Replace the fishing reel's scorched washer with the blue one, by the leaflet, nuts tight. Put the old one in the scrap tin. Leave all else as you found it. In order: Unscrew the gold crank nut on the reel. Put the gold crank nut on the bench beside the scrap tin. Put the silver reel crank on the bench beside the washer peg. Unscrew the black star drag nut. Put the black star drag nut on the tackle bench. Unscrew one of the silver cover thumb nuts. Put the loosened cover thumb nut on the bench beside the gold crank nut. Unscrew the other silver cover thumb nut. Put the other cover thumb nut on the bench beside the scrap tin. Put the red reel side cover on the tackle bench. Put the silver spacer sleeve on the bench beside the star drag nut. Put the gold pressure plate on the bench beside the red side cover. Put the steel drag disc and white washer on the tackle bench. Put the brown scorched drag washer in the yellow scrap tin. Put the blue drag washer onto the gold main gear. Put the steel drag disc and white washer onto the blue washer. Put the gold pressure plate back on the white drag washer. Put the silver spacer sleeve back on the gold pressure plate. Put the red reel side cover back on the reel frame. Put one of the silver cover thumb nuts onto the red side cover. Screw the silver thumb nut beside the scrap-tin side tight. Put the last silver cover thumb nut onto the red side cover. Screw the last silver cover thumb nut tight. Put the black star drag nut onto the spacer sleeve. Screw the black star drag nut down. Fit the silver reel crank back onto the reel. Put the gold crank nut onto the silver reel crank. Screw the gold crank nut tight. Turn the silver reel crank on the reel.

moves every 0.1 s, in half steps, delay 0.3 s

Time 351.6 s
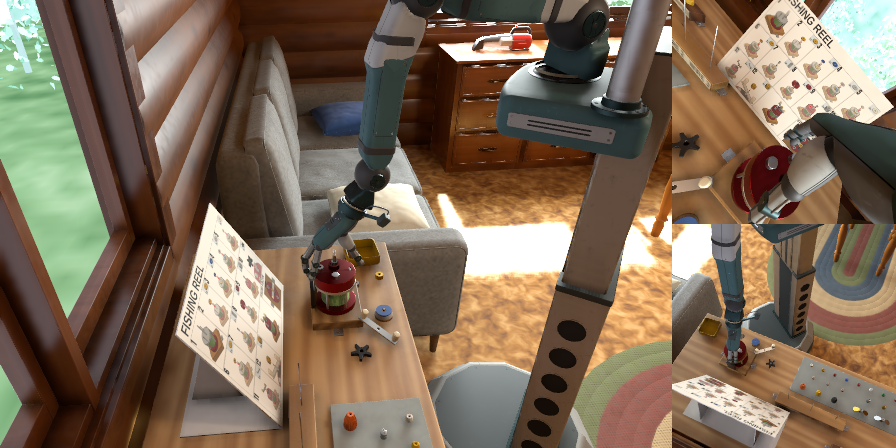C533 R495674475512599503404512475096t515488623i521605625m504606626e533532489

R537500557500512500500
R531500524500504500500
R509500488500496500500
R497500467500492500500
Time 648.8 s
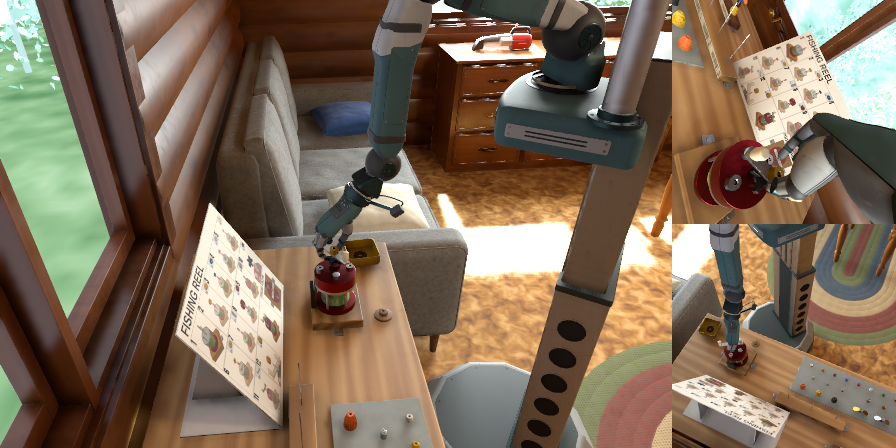C533 R493666479488597520415500447020t511520625i515566625m506543574e536527491

R481500538500510500500t498499500
R482500545500512500500i499498500
R477502533i499495500
R454500500500502500500i500494499
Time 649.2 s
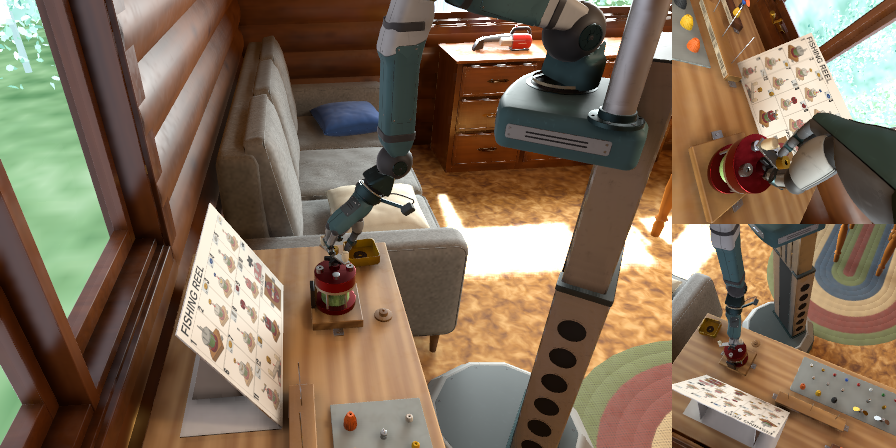C533 R498666483488597520414500449012t517530624i516569626m506543574e536526492

R456498473500496500500i500498500
R493498465500492500500
R520500464500490500500
R519500460500490500500
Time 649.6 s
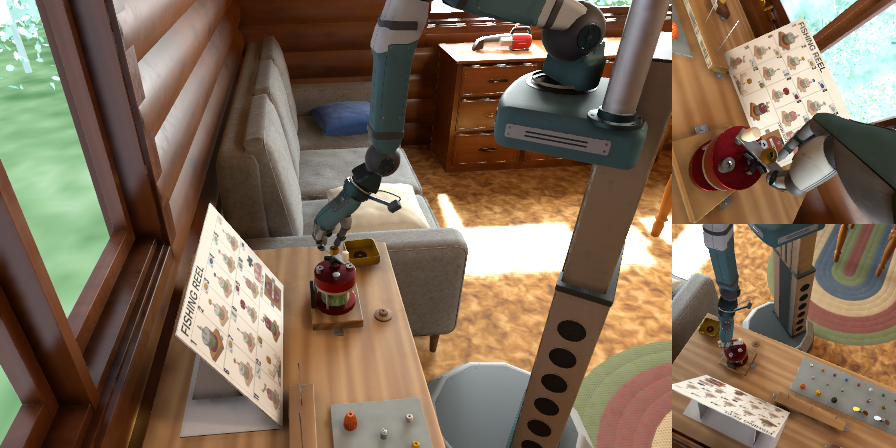C533 R490666486489597521412500452011t515528624i515565625m506543574e535527495

R525498470t507505500
R546498500t509510499
R541500526500504500500t505510499
R507500535500508500500t500502500
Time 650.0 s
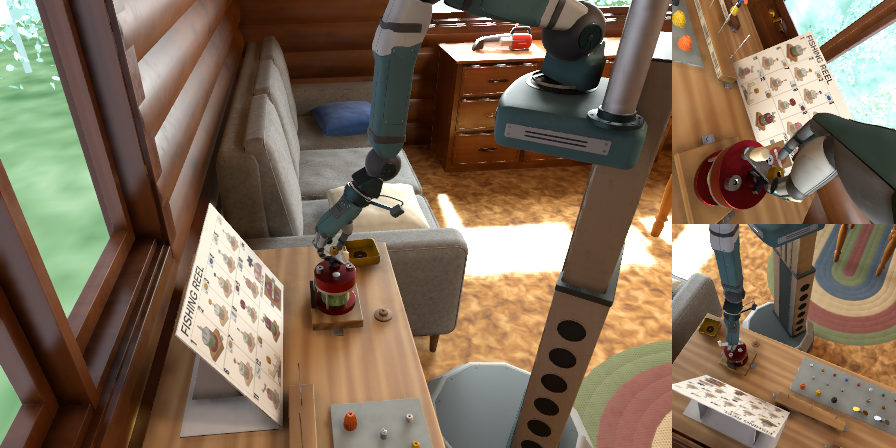C533 R493666479488597520415500447020t511519625i515566626m506543574e536527491

R481500538500510500500t498499500
R482502545500512500500
R476502534i500495499
R454500500500502500500i500495498
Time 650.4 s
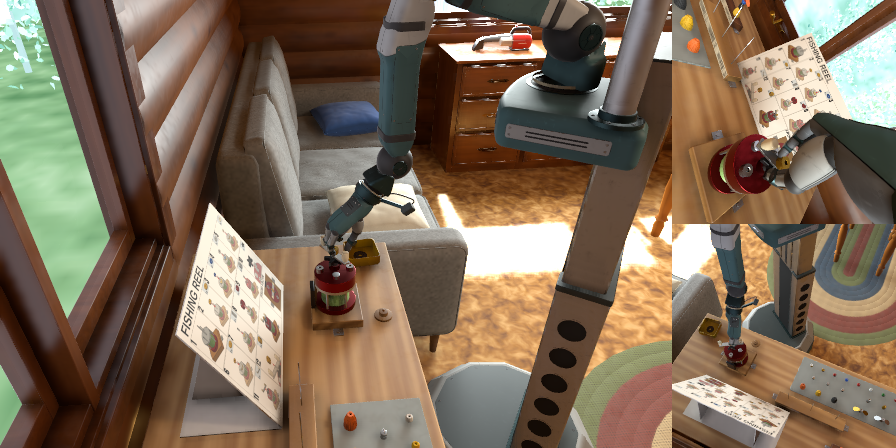C533 R498665483488597520414500449011t517530624i516569626m506543574e536526492

R456498473500496500500i500499499
R494500467500492500500
R520500467500490500500
R521498458500490500500
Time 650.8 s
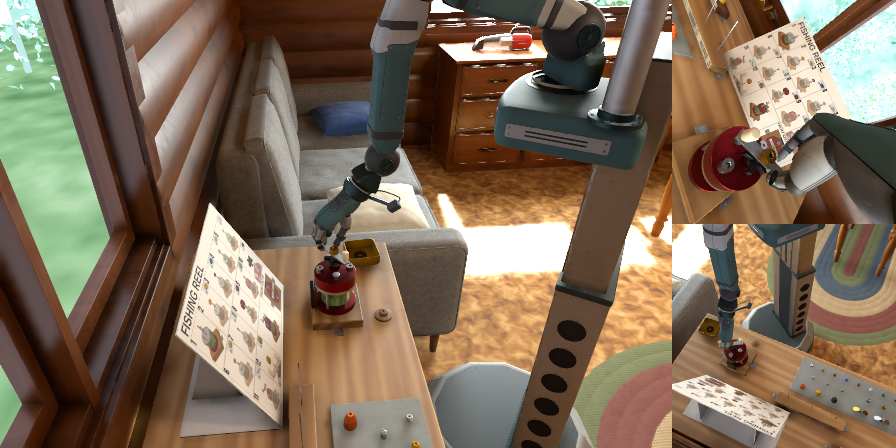C533 R490666486489597520412500453011t515528624i515565625m506543574e535527495

R527498469500492500500t508504500
R546498500498498501500t510509499
R550500522500502500500t506509499
R532500521t500502500
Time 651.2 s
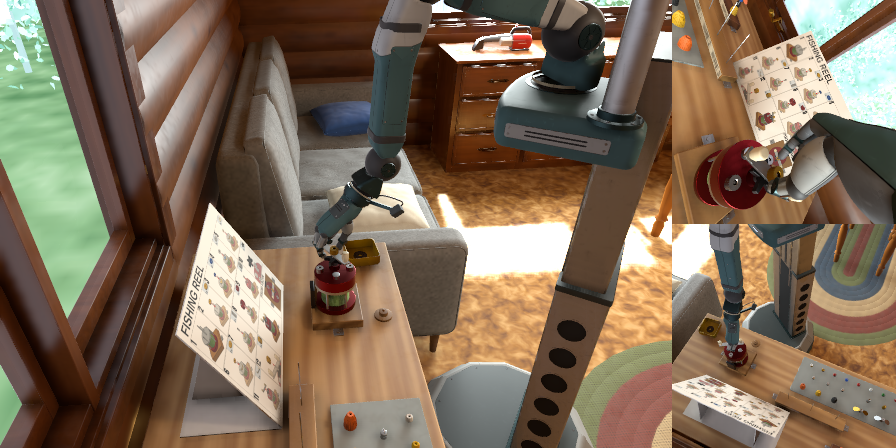C533 R493666479488597520415500447020t510519625i515565625m506543574e536527491

R510500510500502500500t498500500
Rt497498500
hold
R500500500500500500500
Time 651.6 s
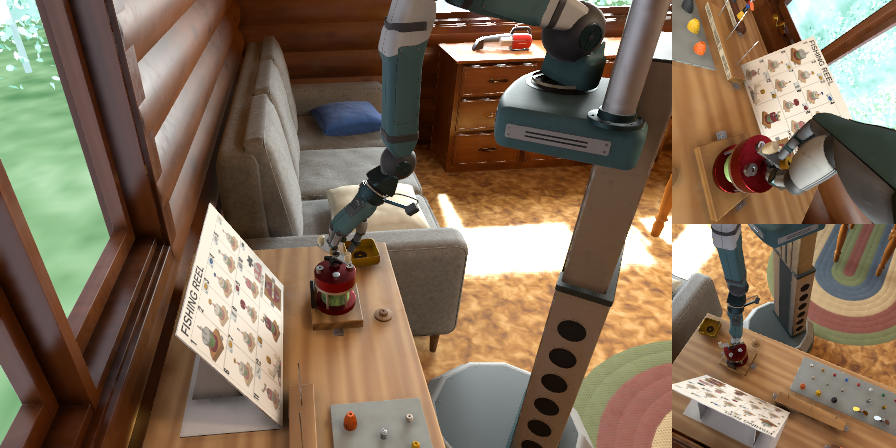C533 R501666482487597520415500447010t517529624i515565625m506543574e536526491

hold
hold
R500500500
R497500502
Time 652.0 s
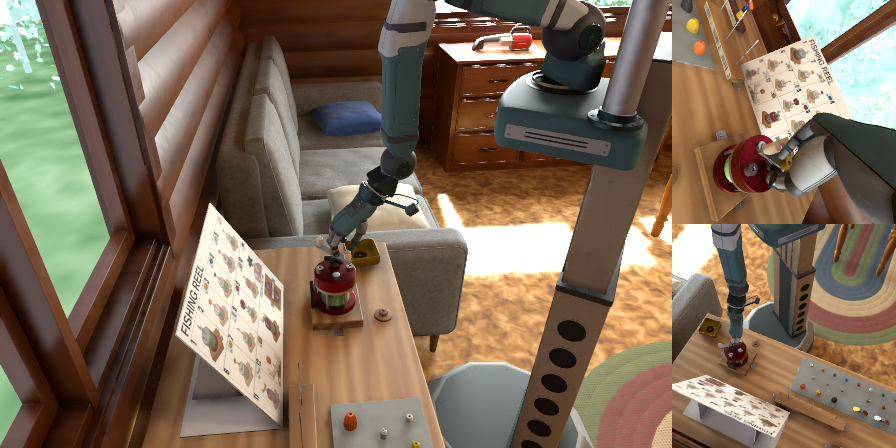C533 R500666482488597520415500448012t515528624i515565625m506543574e536526491

R484500512500504500500
R472500522500508500500
R472500539500510500500
R479500547500510500500i498499500
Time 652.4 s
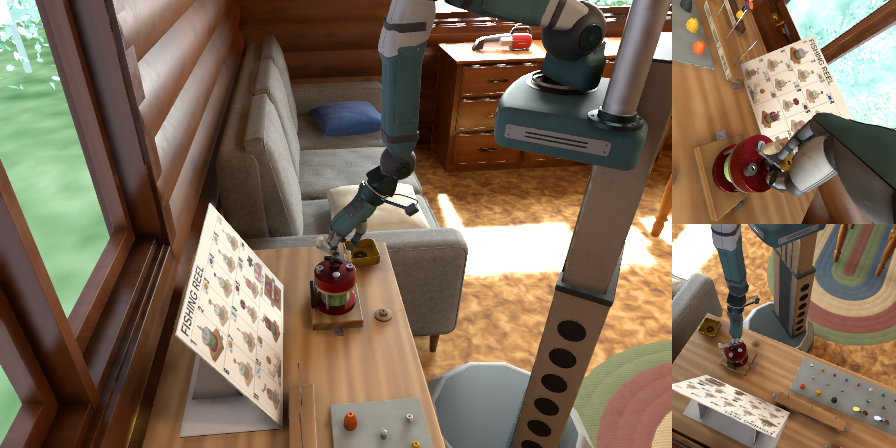C533 R500666482488597520415500448012t515527624i516565625m506543574e536526491

R466500521i499495500
R449500484500498500500
R472500464500494500500i500499500
R510500464500492500500
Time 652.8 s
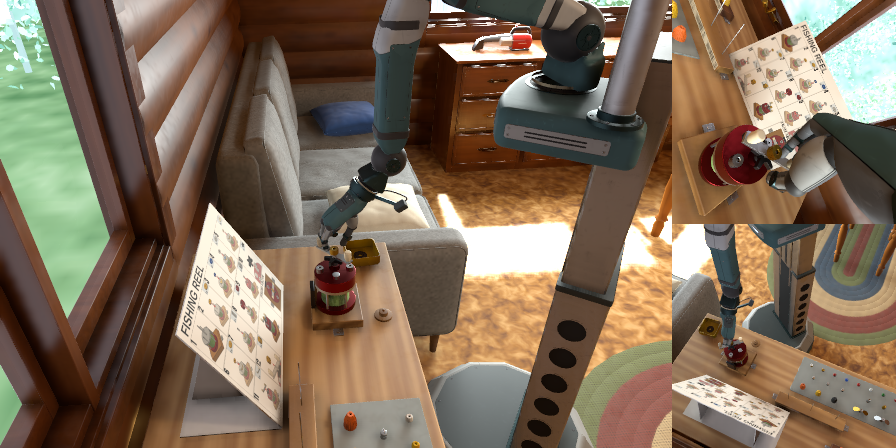C533 R495666488489597521412500453013t515527624i515567625m506543574e535526495

R523498464500490500500
R520498461500490500500t507503500
R535498486t509508500
R549498517498502501500t507511499
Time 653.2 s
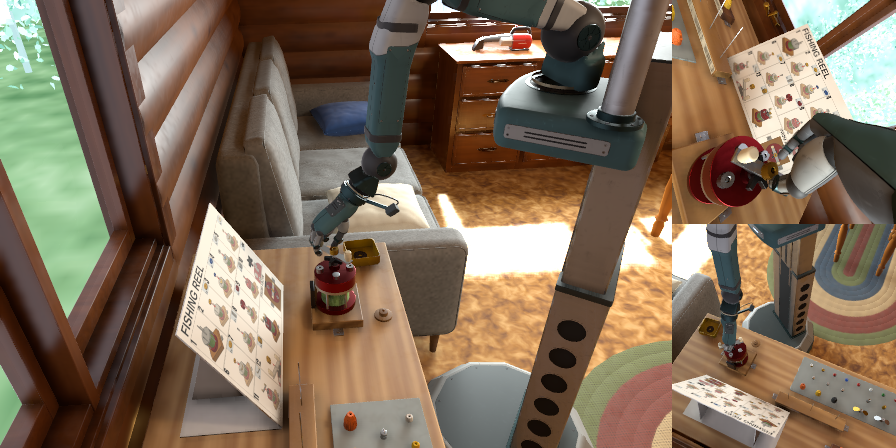C533 R491666482489597521414501449016t509524624i515566626m506543574e535527493

R527500535498506501500t502505500
R490500536498508501500t499500500
R477500538500510500500
R482502545502512499500
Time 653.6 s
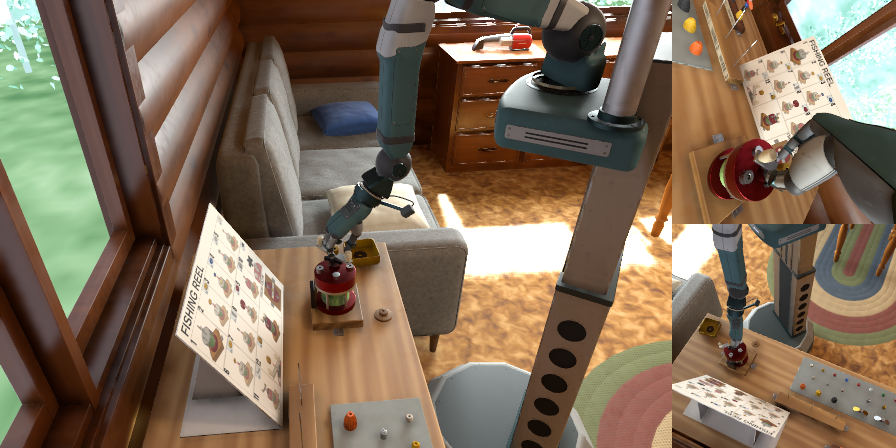C533 R499666481488597520415500448011t517529624i515566625m506543574e536526491

R466500519500506500500t499499500i500495499
R449498484500498500500
R471500467502494499500
R510500467500492500500
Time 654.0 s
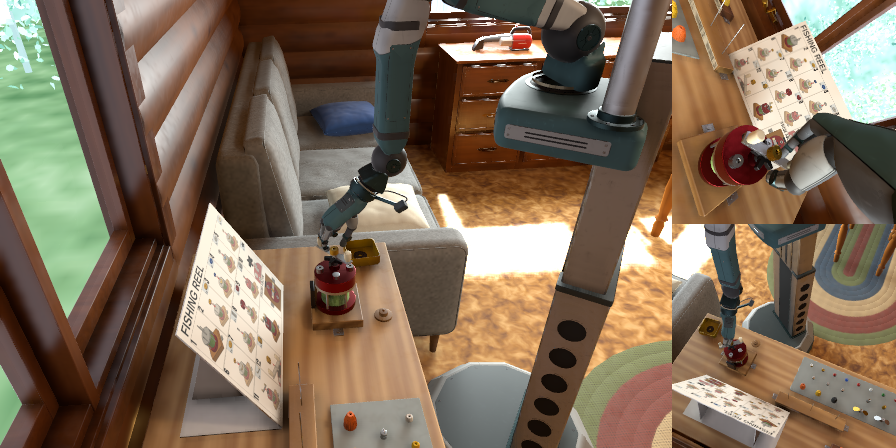C533 R495666488489597521412500453013t516528625i515568626m506543574e535526495

R523500464500490500500i501500500
R522498460500490500500t507501500i500501500
R538498483500496500500t512504500i500501500
R553498512498502501500t515510499i499500500
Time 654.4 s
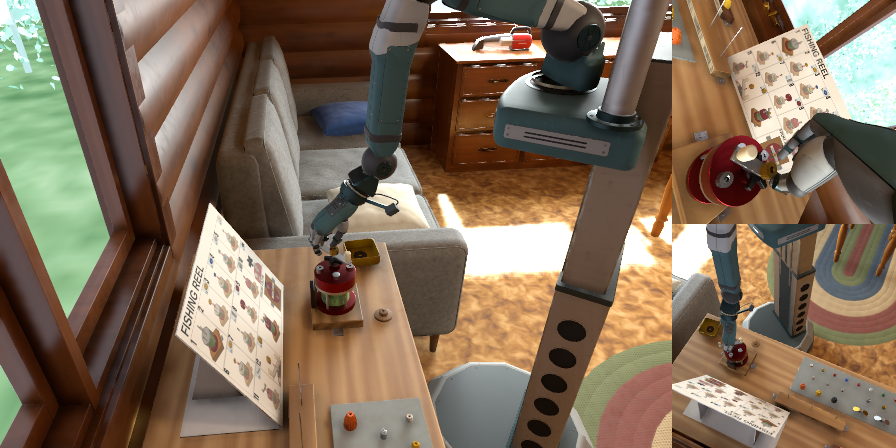C533 R491666482488597521414500449013t507526624i515566625m506543574e535527493

R526500533500506500500t505506499
R488500537500508500500t499501500
R478500540500510500500
R483502544500512500500
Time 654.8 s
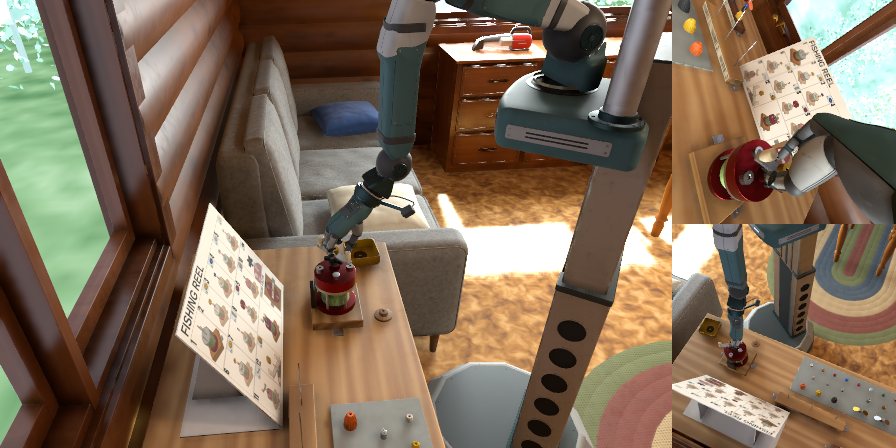C533 R499666480487597520415500447012t518528624i515566625m506543574e536526490

R468502517500506500500t499500500i501495499
R448500485500498500500t499500500
R471500467500494500500
R512498470500494500500
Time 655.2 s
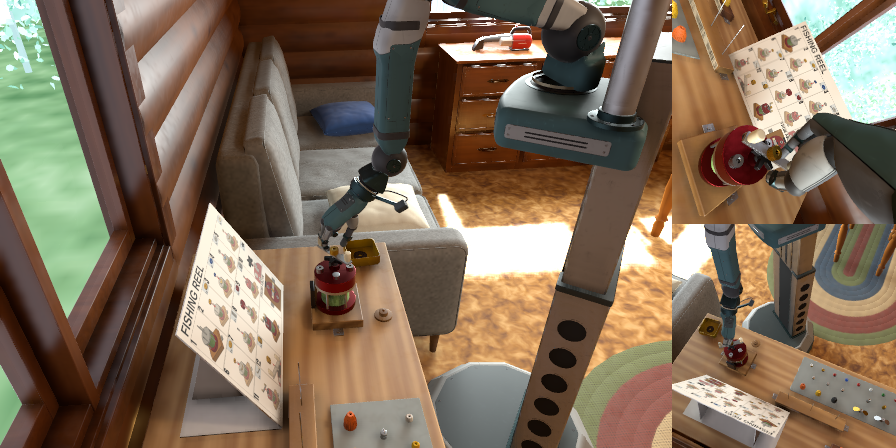C533 R495666488489597521412500453012t516528624i515567625m506543574e535526495

R532498485500496500500i499500500
R529498495t505502500
R516500500t506503500
R502500503t502502500
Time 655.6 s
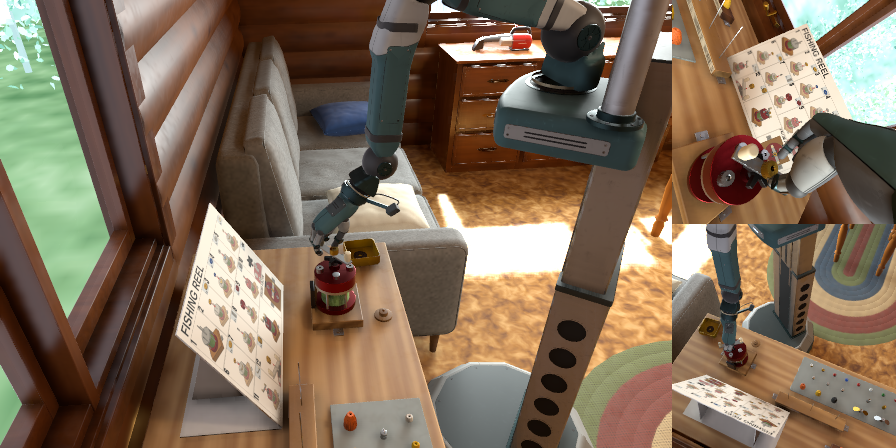C533 R492666483488597520413500450014t510525624i516566625m506543574e535527493

Rt500501500
hold
R500500503
hold
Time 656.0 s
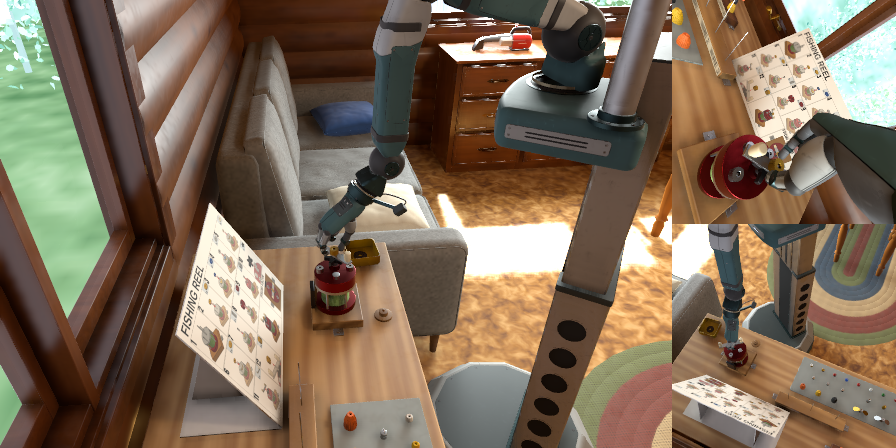C533 R494666483488597520414500450012t516528624i515566625m506543574e536526493

hold
hold
R509500488500498500500
R517500479500494500500
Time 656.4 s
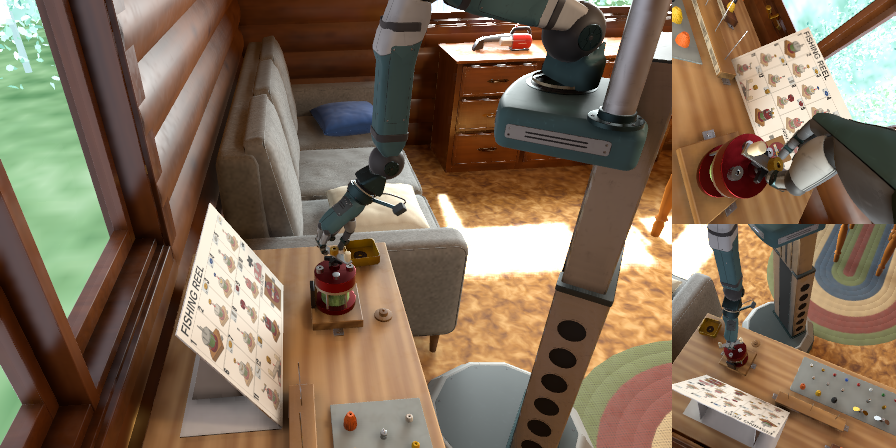C533 R494666483488597521414500450012t515528624i515566625m506543574e536527493

R529500488
R532500505500500500500
R509500518500504500500
R480500526500506500500
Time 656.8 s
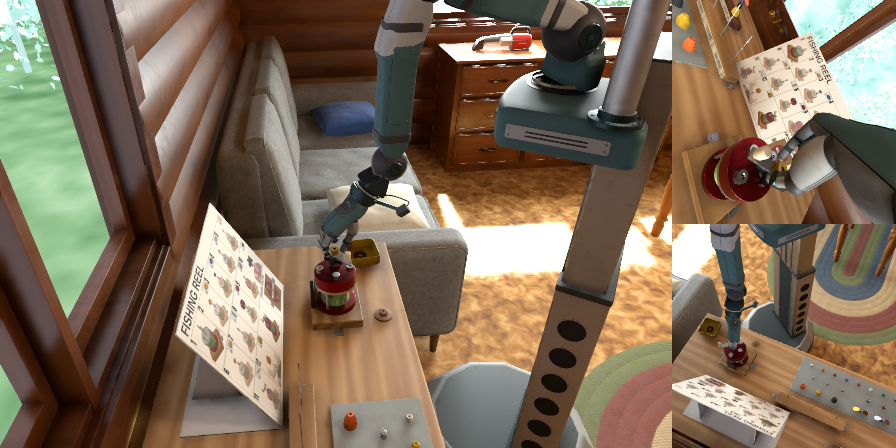C533 R496666481487597520415500448012t515528624i515566625m506543574e536526491

R477500538500510500500i500498500
R483500546500512500500
R468500520500506500500i500495499
R448500482500498500500i500495499
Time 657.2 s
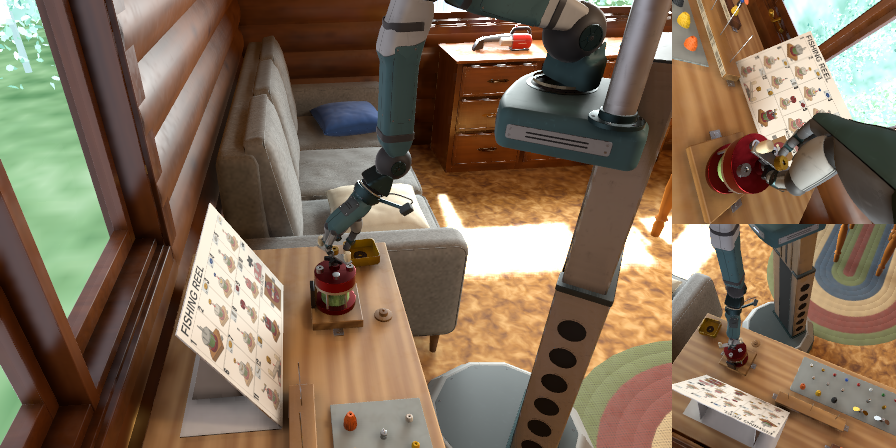C533 R497666483488597521414500450013t515528624i515569626m506543574e536526492

R470502465502494499500i500498500
R510500467500492500500i500501500
R524498463500490500500i500501500
R519498460500490500500
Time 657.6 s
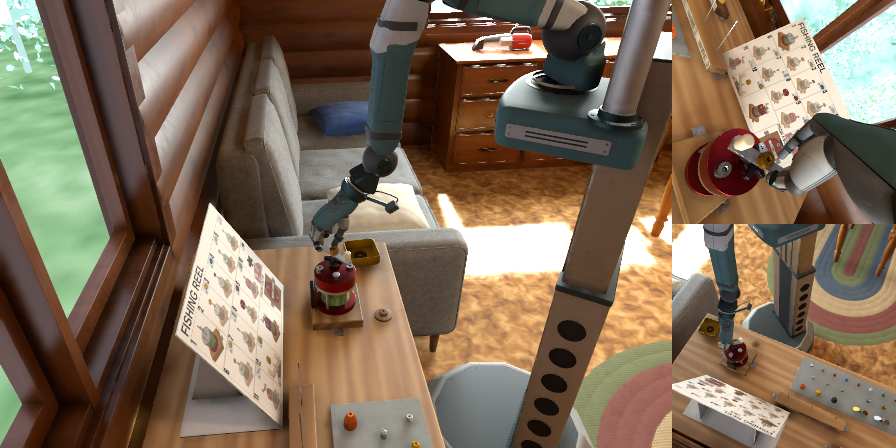C533 R489666485488597521412500452011t515528624i515565625m506543574e535527495

R535498483500496500500t510506499
R550498515498502501500t509511499
R527500535498506501500t503505499
R490500536500508500500t499501500
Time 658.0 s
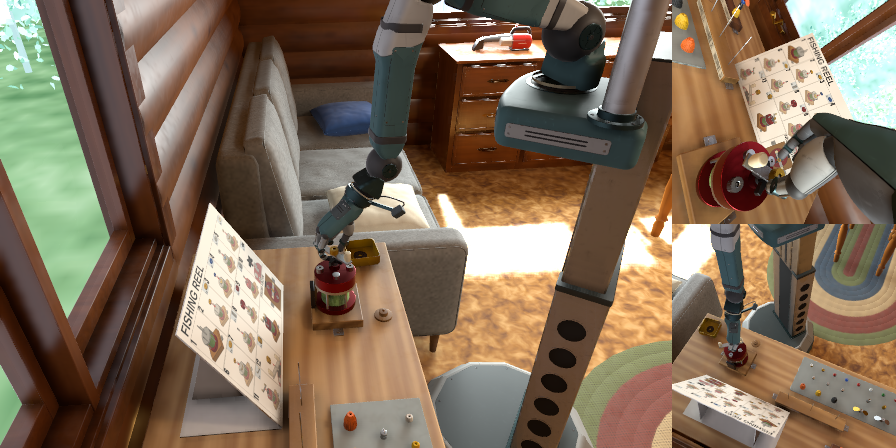C533 R494666479488597520416500446018t513521625i515566625m506543574e536527490

R478500540500510500500t498499500
R482502545500512500500t498498500
R468502520500506500500i500495499
R449498484500498500500i500496499
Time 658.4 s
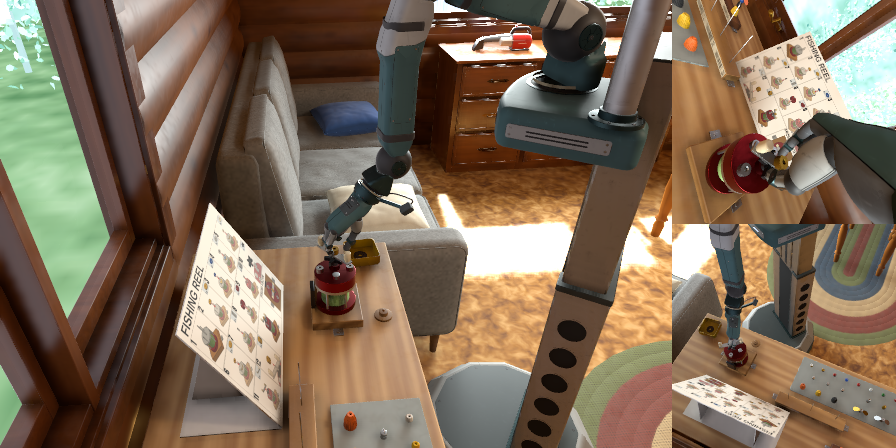C533 R497666483488597520414500450012t517529624i516570626m506543574e536526492

R471500467502494499500i500498500
R511500469502492499500
R532500485
R529498495t505503500
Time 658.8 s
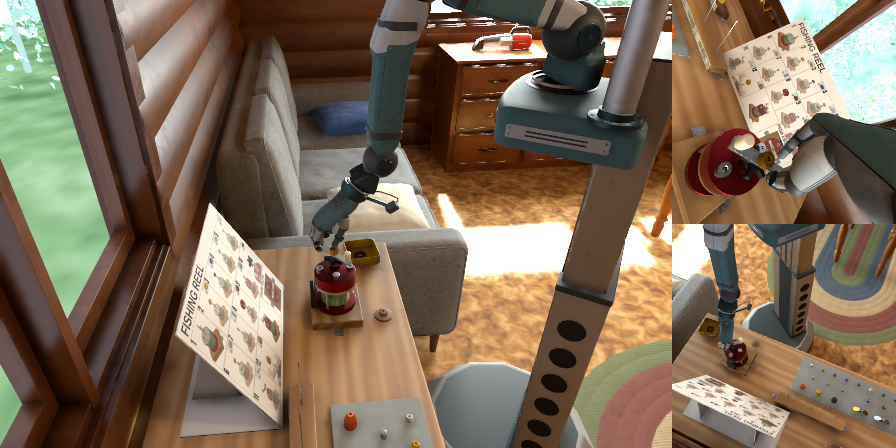C533 R489666485488597520412500452012t516527624i515565625m506543574e535527495

R514498502t505504500
R501498504498502501500
R498488507494510499500t500501500
R498476507488518497500t499500500
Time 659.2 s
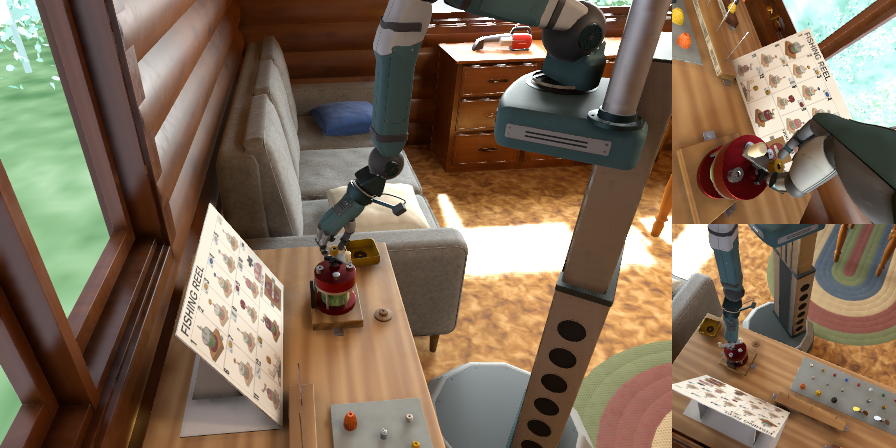C533 R494666482488597520414500449013t515527624i515565625m506543574e536527492

R493466511485522494500
R485466517487524493500
R483474524488524494500
R486484524489522496500
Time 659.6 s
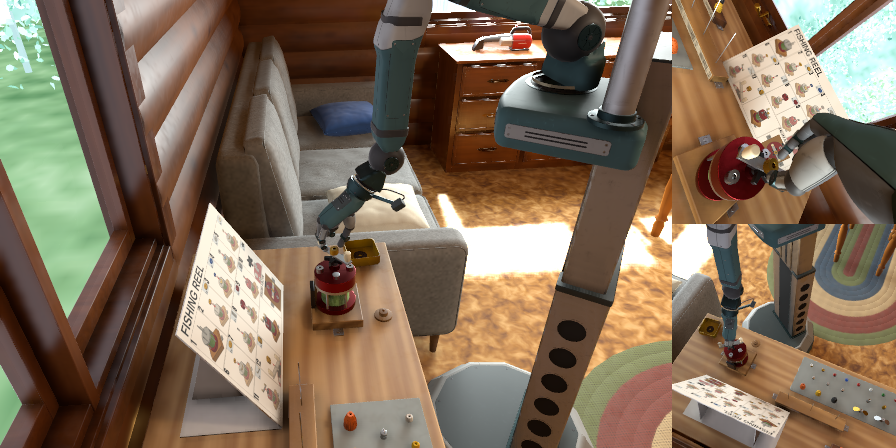C533 R494663483491598516410498457011t516528624i515565625m506543574e536524493

R492494516493514498500
hold
R500500503
hold
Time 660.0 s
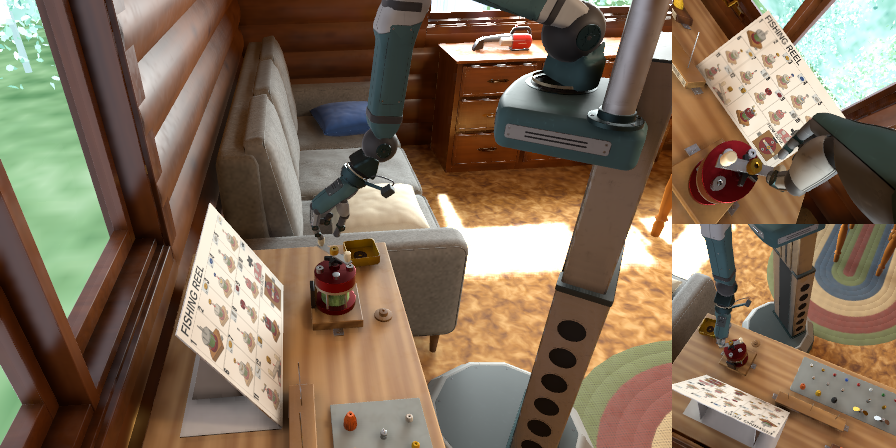C533 R491658487497600508404499472011t515528624i515565625m506543574e538519497

hold
hold
Rt500499500i500503500m500500501
Rt500490502i500512502m499501510
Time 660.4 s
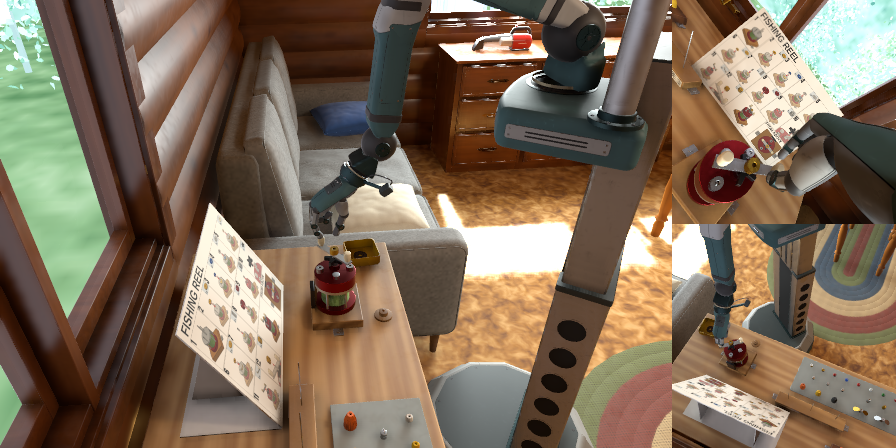C533 R491658488497600508404499473011t515528624i515565625m506543574e538519498

Rt500476502i500526502m498515535
Rt500467499i503530499m498537546
Rt500471497i503526496m499557536
Rt500482497i505515497m500542515
Rm500525501
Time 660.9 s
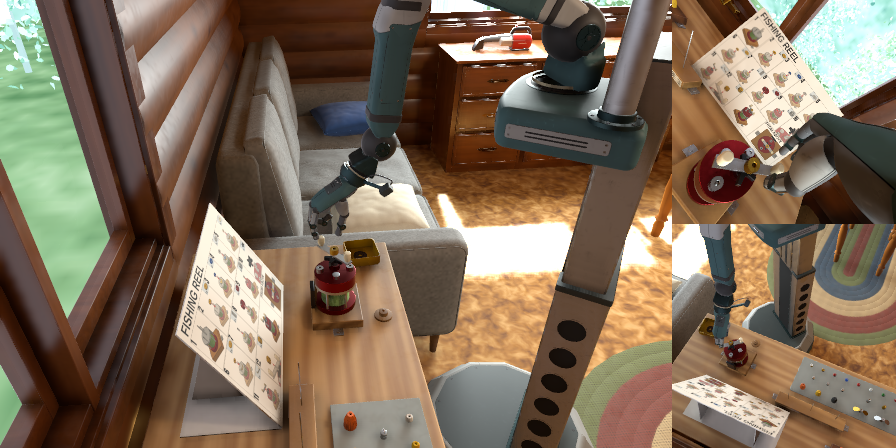C533 R491658488497600508404499473030t515517626i515580628m505545590e538519498

Rm500512499
Rm500507500
R500500503504494499500t500511501i500489501m500487500
R499500508512484503500m500487500
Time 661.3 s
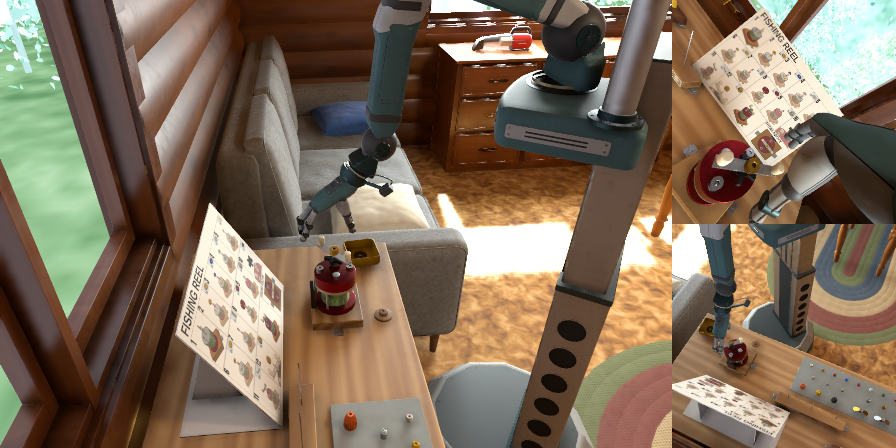C533 R491658488497600508404499473096t515488623i520606624m504599625e538519498

R500504513517480505500t500514501i500487500m500488500
R500512510512484503500t500512500i500489500m500488500
R499518506507492502500t500512500i500488500m500488500
R500520503t500501500i500499500m500499500
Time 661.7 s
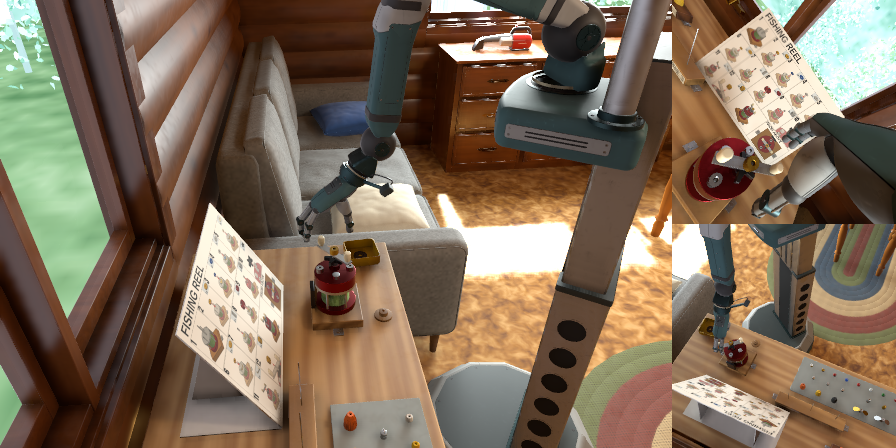C533 R491658488496599512405500468083t515497624i521596626m504594625e538519498

R501522502t501514499i500491499m500497499
R501522502t500504500i500495500m500496500
R504518505t500503500
R507508509t500513498i500491499m500495500
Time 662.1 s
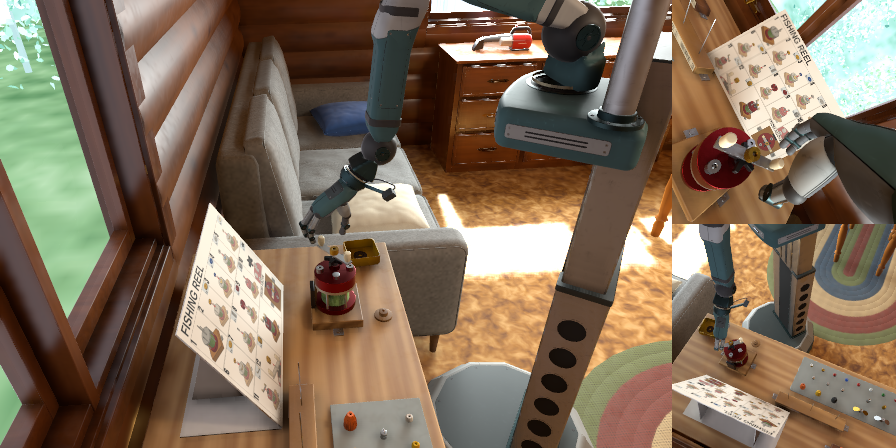C533 R491661490493598517408500461060t515509625i521584625m504583625e536522498

R513502513500502500500t499500500i501500500m500499500
R514500515t500497500
R515500513500502500500
R515502513t500497500i499502500
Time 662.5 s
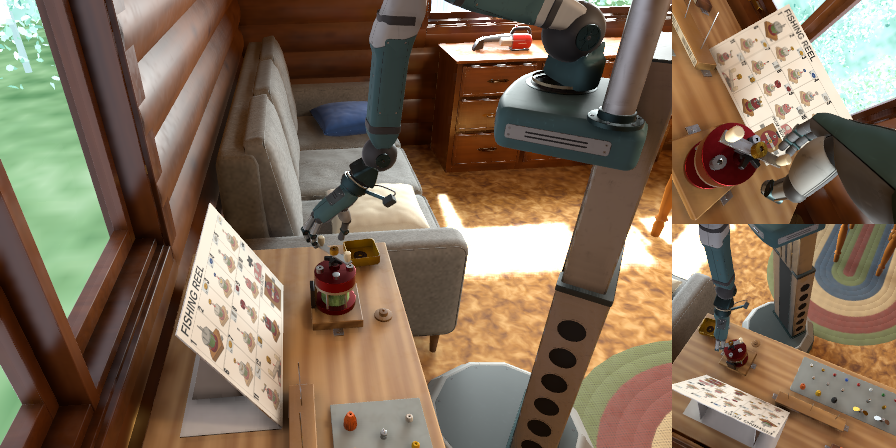C533 R491665491493598518408500461046t515517624i521577625m504579625e535525499

R517502512500502500500
R518500514m500495499
R518500514500502497500i499497500m501494499
R520502512500502497500i499494500m501493499
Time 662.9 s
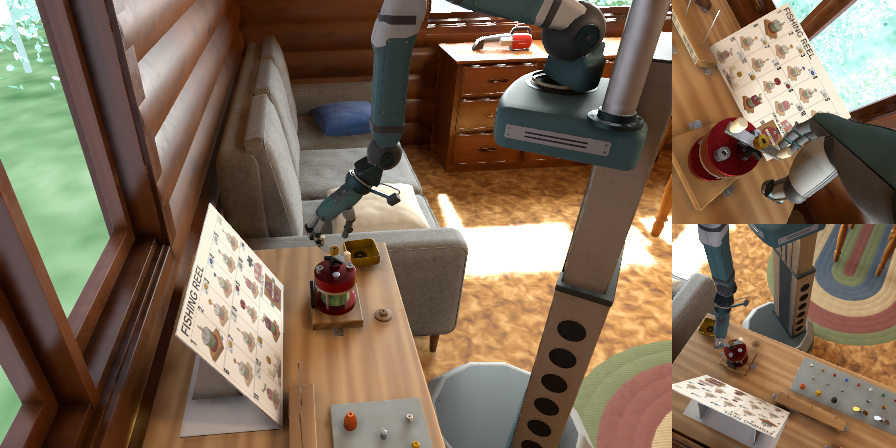C533 R494665493492598518407500462053t515515624i522582625m504583626e535525500

R520502510i498493500m501492499
R523502510i498491500m501491499
R520502510i498490500m501490499
R516502508499502498500i498488499
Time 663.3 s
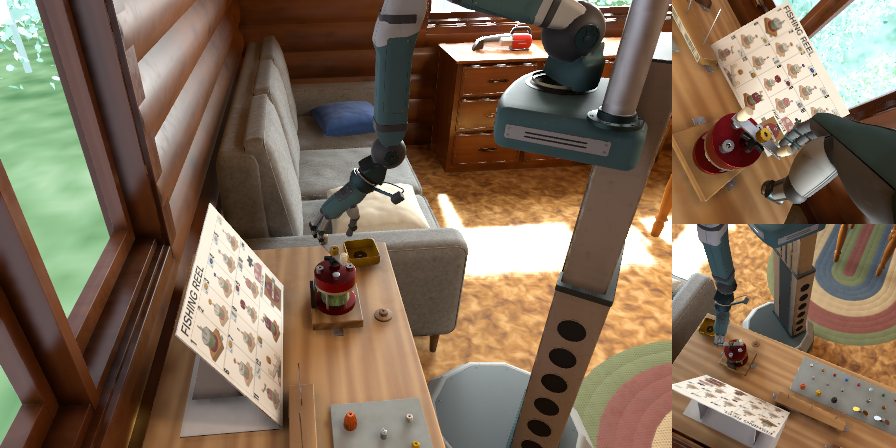C533 R496665495493598518407500463055t515514624i522585625m503584626e535524501

Ri498487499m502489498
R511502504i498486499
Ri498486499m502491498
R514500505i498486499
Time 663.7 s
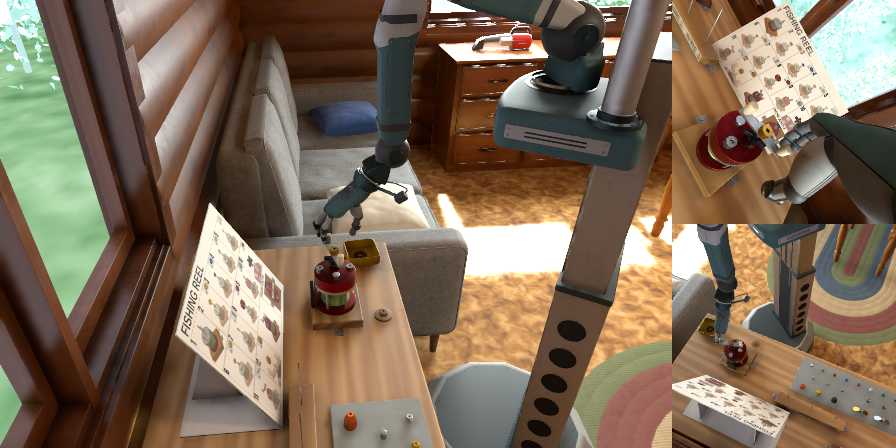C533 R498664496492598518407499464054t515514624i522585626m503582626e535524501

R521500504498504497500i498486499
R525500506493510495500i498485499
R525500503491514495500i498484498
R524500502488516494500i498483498
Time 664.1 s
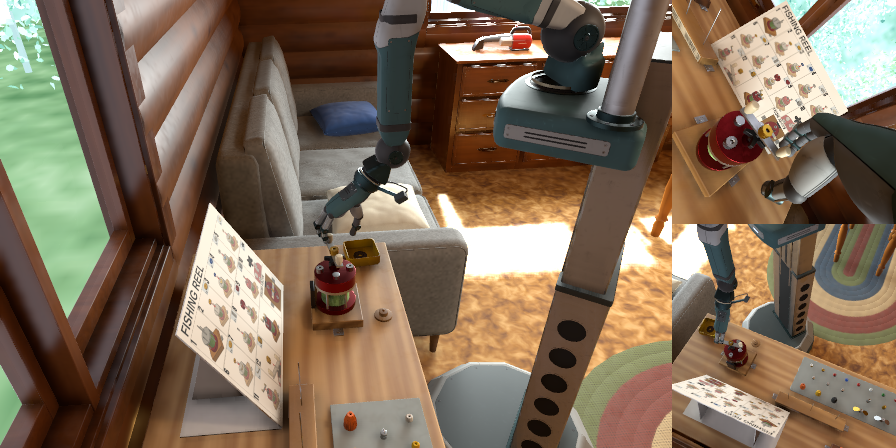C533 R498665496492598518406499465052t515514624i521583626m504580626e535524501

R524502502488518494500
R526502500488518494500i498481497
R528502501488516494500m502491497
R527500499488516497500i499481497m502492498
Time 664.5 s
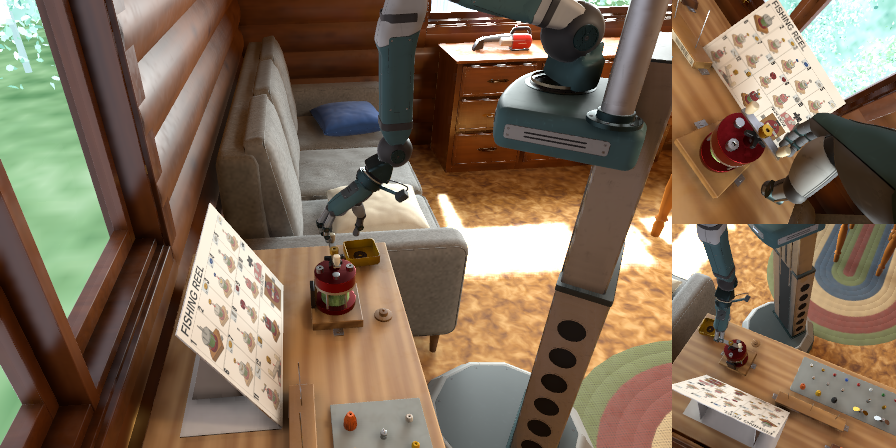C533 R499664496495599513404499471052t515514624i521583626m504580626e535524502

R522500498488516497500i499481497
R525500496485520497500i499480497m502494499
R532500493479526496500
R537500489475530497500i498479497
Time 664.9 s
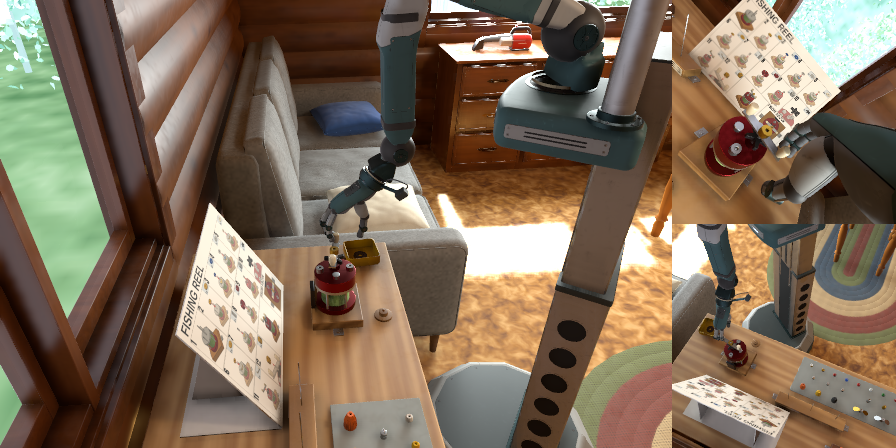C533 R502664495498600504401499483051t515514624i521582625m504577625e535524502

R539502488475532497500i498477496
R537502489480524498500i498475496
R532504493489512499500i496475495m504485498
Ri498495499m505479497
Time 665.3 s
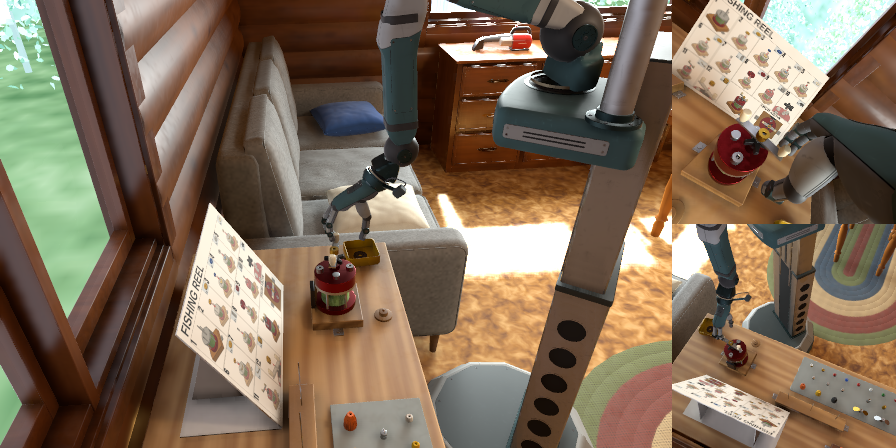C533 R503664494498599490400498503054t515514624i522584626m503583625e535524502

R503500490i501514503m502490498
Ri501517503m500499500
R500500500i501513502m500506502
Rm500509502
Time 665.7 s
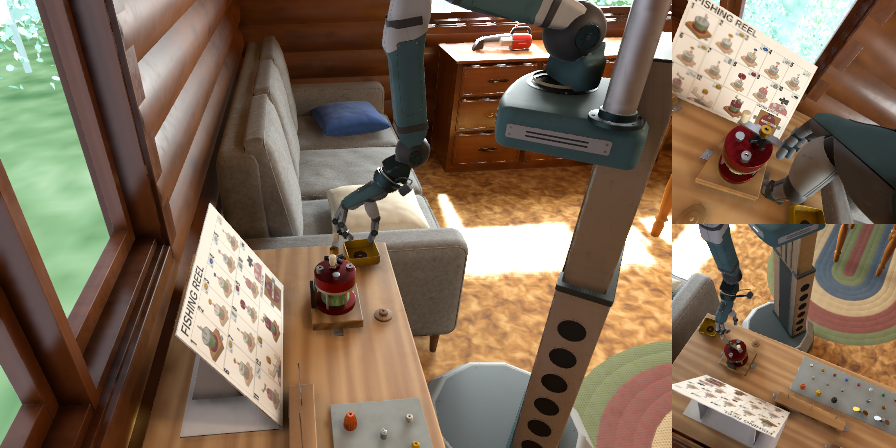C533 R508664493497598481401499514038t515514624i520561622m505574624e534526502

Rm499510502
R497492500m499510502
R497478500m499510502
R500456503502498499500m499510501
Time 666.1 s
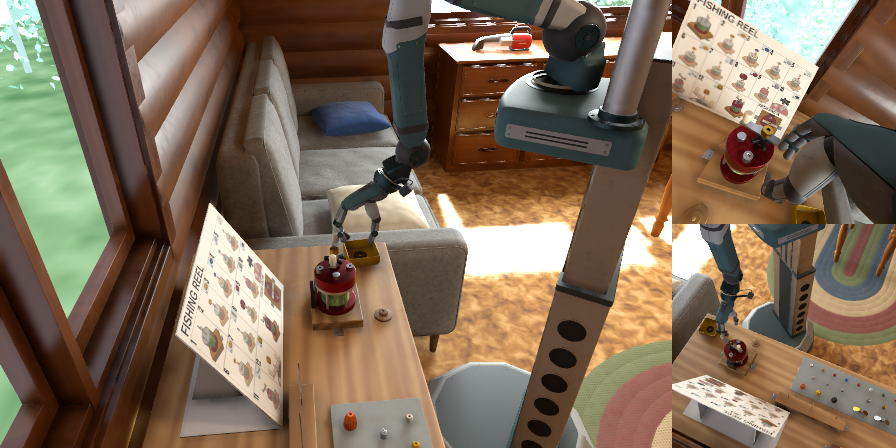C533 R508664492497598481401500514046t515514624i521579625m506572624e535525501

R507432505506494498500m499503500
R511424511513486500500m499498499
R519434521520478500500
R520448525522476498500m500497500
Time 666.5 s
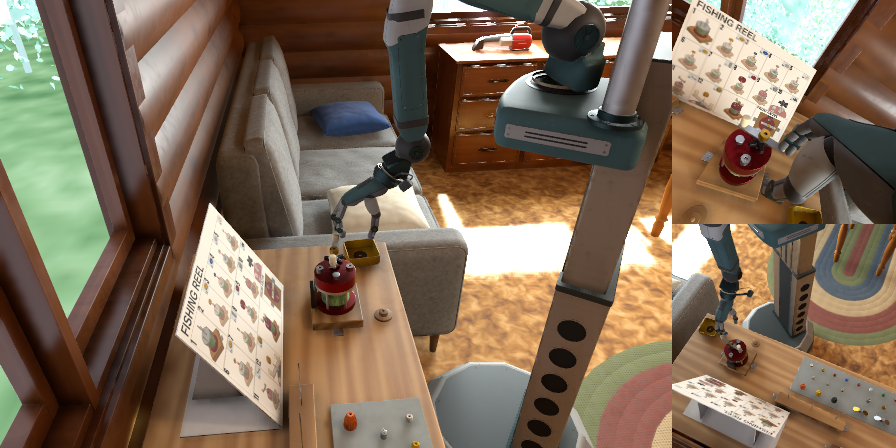C533 R508660492497598481401500513051t515514624i521579626m505582626e536521502

R517456525522476498500
R514470517516482498500
R509486508
hold
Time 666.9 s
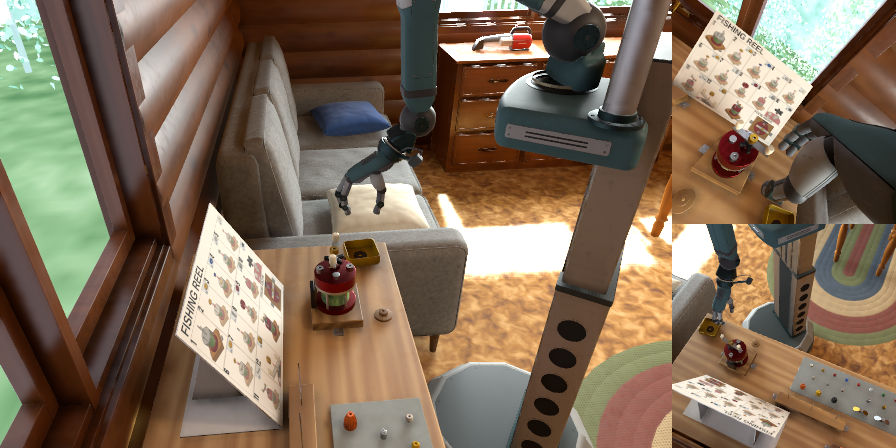C533 R511646497499600493400499500051t515514624i521579626m504580625e544506504

R498500501500500500500
hold
hold
hold
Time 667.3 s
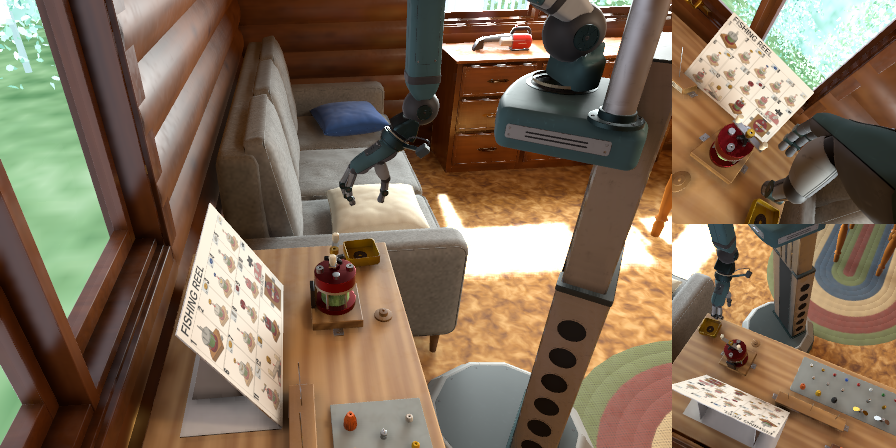C533 R513642499500600500400500492050t515514624i521579626m504579625e548502506

R483514495497502500500
R466528489496504501500
R447544481493506501500
R436554476492506499500
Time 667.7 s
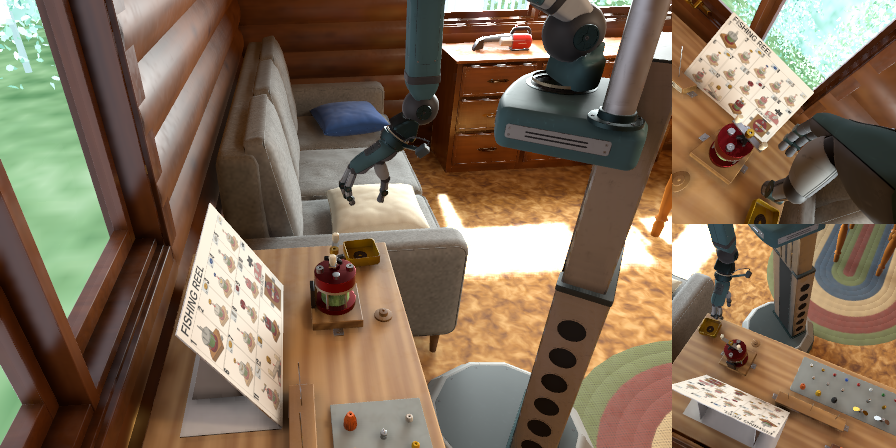C533 R513642499500600500400500492050t515514624i521579626m504579625e548502506

R442558477493506501500
R456556483494504499500
R475550491496504501500
R489544496
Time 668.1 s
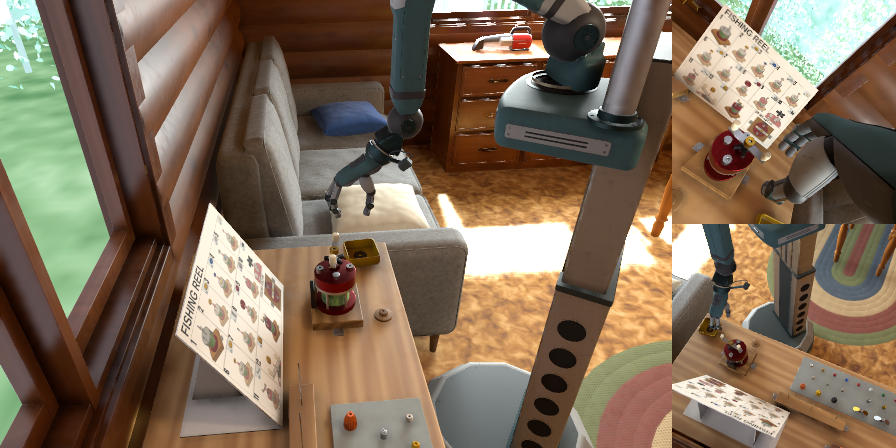C533 R503651496501600496400500496050t515514624i521579626m504579625e542510504

R497540500
R500536500
R501534502
R500530500
